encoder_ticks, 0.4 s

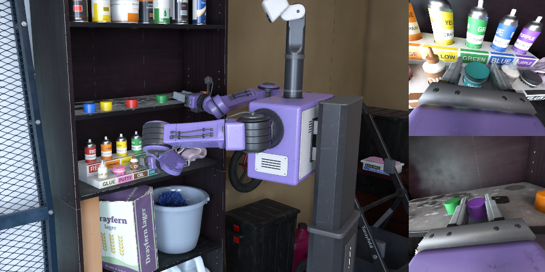R joints 97 37 86 123 -43 120 52, 576 -105 1180, 97 -19 13, -19 -98 0, 39. L joints 87 25 62 92 -36 56 107, 664 5 919, 91 -38 -14, -38 -92 0, 63. Torso joints 728. Base. Camera -499 1412 1422, 52 -83 -22, -85 -53 0
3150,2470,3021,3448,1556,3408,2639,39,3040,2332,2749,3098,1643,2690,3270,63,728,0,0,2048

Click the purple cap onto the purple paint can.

3203,2456,2989,3560,1467,3570,2559,29,3121,2426,2749,3262,1656,2762,3207,63,727,0,0,2048
